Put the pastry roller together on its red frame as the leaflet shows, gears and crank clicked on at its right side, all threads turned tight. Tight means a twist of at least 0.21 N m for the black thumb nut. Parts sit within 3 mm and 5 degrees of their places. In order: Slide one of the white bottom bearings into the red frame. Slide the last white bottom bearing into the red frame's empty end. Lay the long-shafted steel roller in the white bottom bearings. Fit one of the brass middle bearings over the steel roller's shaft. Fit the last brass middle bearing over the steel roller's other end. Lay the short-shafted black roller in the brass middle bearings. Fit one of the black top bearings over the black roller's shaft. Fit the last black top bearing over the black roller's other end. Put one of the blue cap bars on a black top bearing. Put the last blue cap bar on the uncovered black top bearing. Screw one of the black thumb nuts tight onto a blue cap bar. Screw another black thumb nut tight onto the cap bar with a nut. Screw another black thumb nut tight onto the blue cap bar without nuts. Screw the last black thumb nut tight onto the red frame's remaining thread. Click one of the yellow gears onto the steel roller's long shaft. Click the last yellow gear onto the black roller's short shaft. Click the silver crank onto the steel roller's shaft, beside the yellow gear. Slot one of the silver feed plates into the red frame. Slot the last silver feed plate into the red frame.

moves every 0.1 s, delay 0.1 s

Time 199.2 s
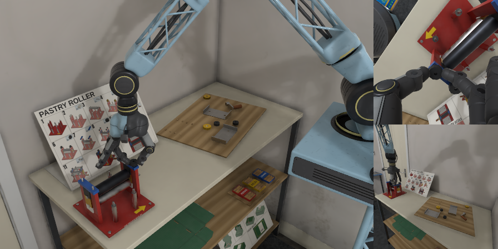C531 R458672480500600499401500516020t500477675i530603674m500520677r470596676e542525489

R502501500501552500500
R501501499500552499500
R501501500500552500500
R501501499500552500500
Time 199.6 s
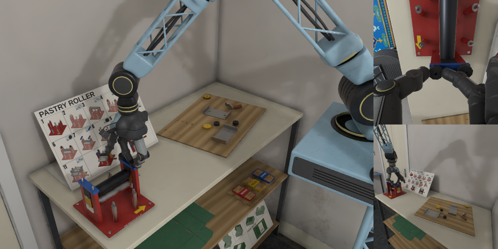C531 R458672481500600500440500580020t500477675i530603674m500520677r470596676e542523479

R502501499501552500500
R502501499500552499500
R501501500500552499500
R501501499500552500500
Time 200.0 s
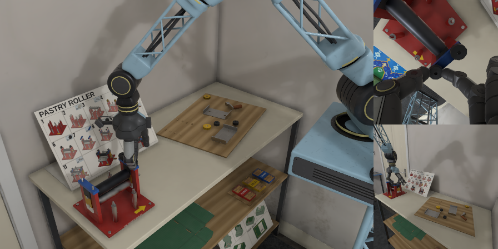C531 R458672480499600500512500599020t500477675i530603674m500520677r470596676e542524468

R502501499501551500500
R501501499501551500500
R501501499500551499500
R501501499500551499500
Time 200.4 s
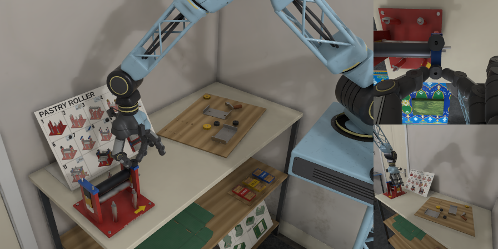C531 R458672480499600500577501564020t500477675i530603674m500520677r470596676e541525457

R501501499500547499500
R501501499501541500500t500512496i500505497m500480492r500499500
R501501499501530500500t500505499i500502499m500492498
R501501499500520500500t500499500i500499500m500500501r500501500
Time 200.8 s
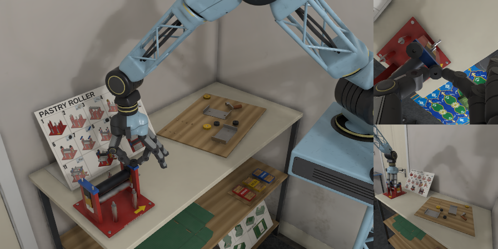C531 R458672480500600500600500501020t500477675i530603673m500520677r470595676e541528448

R501501500500510500500i500498501m500501500r500501500
hold
Rt500500499m500501499
Rt500498499i500503498m500503499r500503498
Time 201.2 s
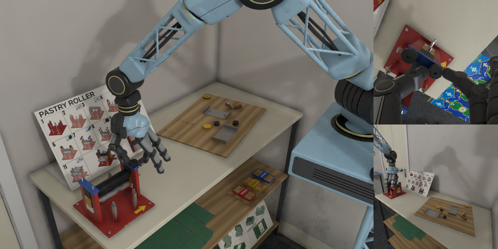C531 R459672480499600500598501482024t500475676i530603673m500522678r470596676e541529445

Rt500497500m500504500
Rt500497500m500503500
Ri500502499r500503499
Rt500499500i500510493m500501500r500512493
Ri500514490r500516491
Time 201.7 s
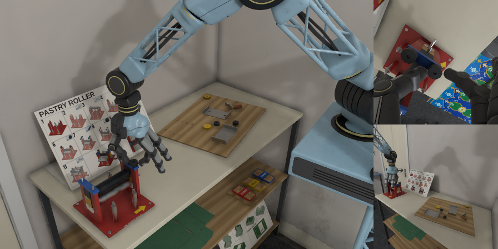C531 R459672480499600500598501482031t500472675i530606671m500525677r470600674e541529445

Rt500500501m500501501r500516489
Ri500510492r500513490
Ri500506494r500510492
R501500501500496500500
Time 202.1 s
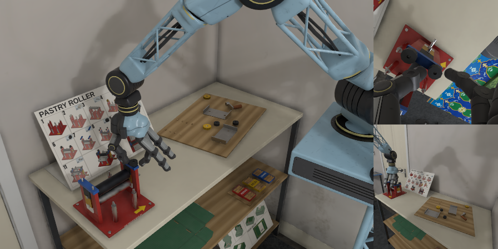C531 R459672480499600500598501482032t500471676i530620661m500527678r470617663e541529445

R501499501500489500500i500503497r500504497
R500498500500479500500t500499500i500503497
R499497500499467500500i500503497
R499497501499458500500i500503497
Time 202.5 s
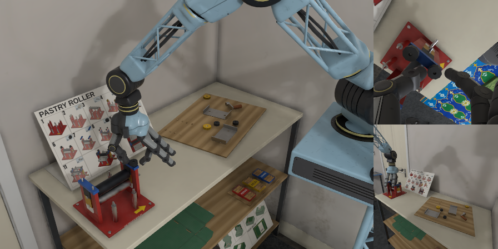C531 R459671480499600501600501498032t500471676i530620661m500527678r470625657e541528447

R500499501500453500500i500503497
R500500500500451500500i500503497
R500500499500450500500i500503497
R500501501500450500500
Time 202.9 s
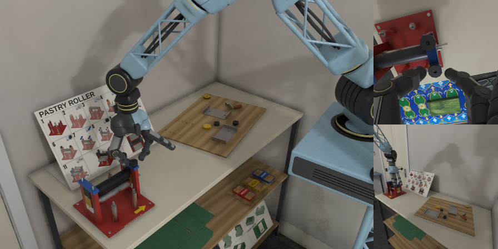C531 R459670480500600500580500560033t500470676i530617663m500527678r470625657e542525456

R501501500499450500500
R501501500499449500500
R500500501500448500500i500506495
R500501500500448500500
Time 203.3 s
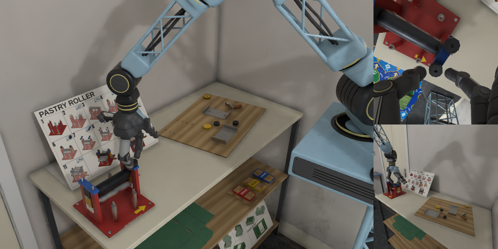C531 R459671480500600500518500598033t500470676i530616665m500527678r470625657e542523466

R500501499499449500500
R501501500499449500500i500505496
R501501501499448500500i500505496
R501501500500448500500i500505496
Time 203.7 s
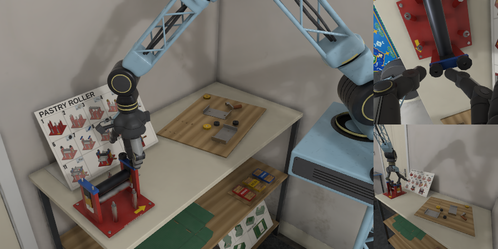C531 R459670480500600500446500584033t500470676i530619662m500527678r470625657e543523476

R500501500500448500500i500504496
R500501500499448500500
R500501501499449500500i500503497
R500501501500449500500
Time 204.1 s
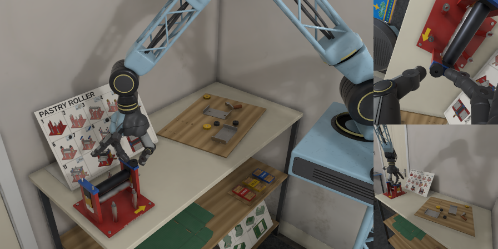C531 R459671480500600500403500522033t500470676i530622660m500527678r470625657e543523486

R501501500500448500500
R501501499500448500500i500504496
R500501501499449500500
R500501500499450500500i500504496
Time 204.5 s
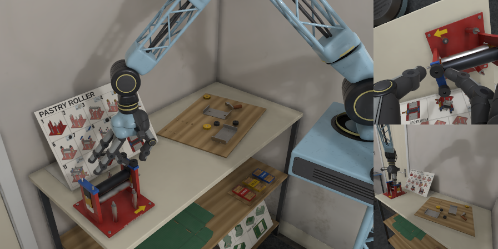C531 R459671480500600500414500449033t500470676i530622659m500527678r470625657e543525496

R500501500500450500500i500503497
R500501500500450500500
R501501500500451500500
R500502501500451500500
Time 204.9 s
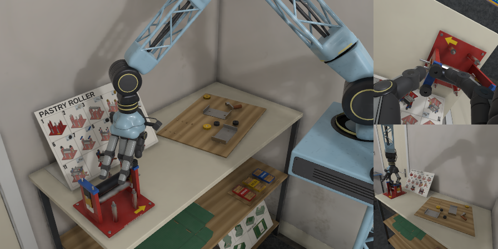C531 R459671480500600500471500404033t500470676i530621660m500527678r470625657e544528506

R500501500500450500500i500503497
R500501500500451500500
R500501500499452500500
R501502500500452500500i500503497
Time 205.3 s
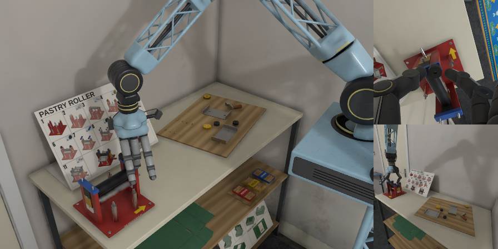C531 R459671480500600500542500409033t500470676i530620661m500527678r470625657e544532516

R500503500500452500500
R500503499500452500500
R500504500500454500500i500503497
R500504500500458500500t500501500i500506495m500498500
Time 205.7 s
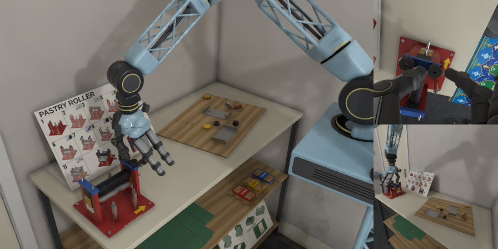C531 R459671480500600500591500458033t500470676i530619662m500527678r470625657e543538525

R500503500500468500500t500505500m500495500e500512517
R500502500500479500500m500494500
R500502500500489500500t500505500i500503497m500494500
Rt500500499m500494500
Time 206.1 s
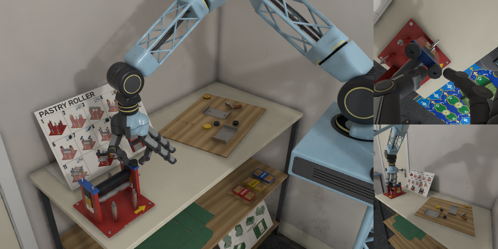C531 R459672481500600500600500506027t500473676i530623658m500523678r470625657e543543532

Rt500506498i500501499m500492497r500499501
Rt500513495i500498501m500482492r500496504
Rt500520493i500495504m500473487r500493506
R500501500500505500500i500492506r500492507
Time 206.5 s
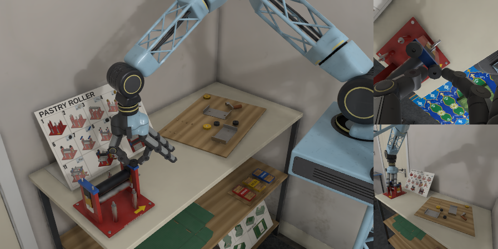C531 R459672481500600501600500509023t500474676i530621660m500520678r470624658e543544532

R501501500500513500500i500494505r500492506
R501501500500525500500i500496503r500492506
R501501500500537500500m500475489r500492506
R501500500500544500500i500498501r500492505
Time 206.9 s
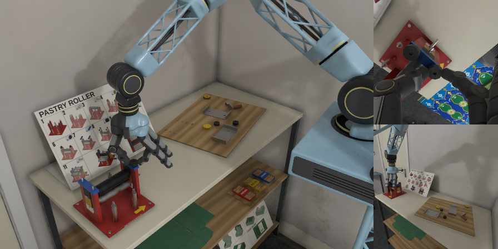C531 R459672480500600500599500490021t500475675i530610669m500519677r470614666e543542530

R500501500500547500500
R500501500500548500500
R501500500500549500500t500517494i500496502r500495503
R501500501500549500500i500495503r500494503
